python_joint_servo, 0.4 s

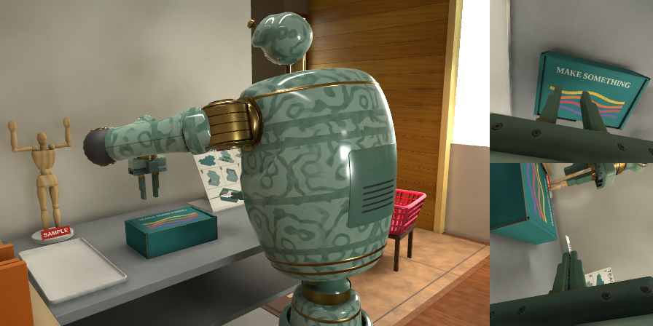R joints 14 35 -60 127 -47 -43 -1, 422 -33 858, 86 51 -4, 5 0 100, 0. L joints 88 42 -79 94 118 -113 87, 543 220 883, 1 -1 -100, -2 -100 1, 30. Torso joints 253. Base. Camera -623 766 1209, 77 -62 -18, -63 -78 -2
right.servo_j([0.253, 0.616, -1.052, 2.213, -0.817, -0.751, -0.016])
right.gripper.move(0.000)
left.servo_j([1.541, 0.725, -1.372, 1.636, 2.053, -1.977, 1.516])
left.gripper.move(0.030)
torso.move(0.253)
base.move(0.000, 0.000, 0.000)

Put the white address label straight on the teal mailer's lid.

right.servo_j([0.304, 0.149, -1.142, 1.906, -0.831, -0.943, -0.119])
